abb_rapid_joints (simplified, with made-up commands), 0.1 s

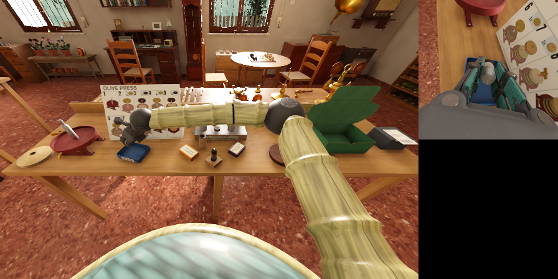R joints 97 -16 86 95 73 44 -145, 436 578 100, 4 70 -71, 100 -6 0, 24. Torso joints 488. Camera 127 32 562, 68 27 -68, 38 -93 0
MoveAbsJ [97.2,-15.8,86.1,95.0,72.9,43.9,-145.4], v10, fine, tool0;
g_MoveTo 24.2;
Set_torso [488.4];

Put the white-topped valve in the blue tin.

MoveAbsJ [96.8,-16.2,85.6,94.5,72.0,43.5,-144.9], v80, fine, tool0;
g_MoveTo 14.0;
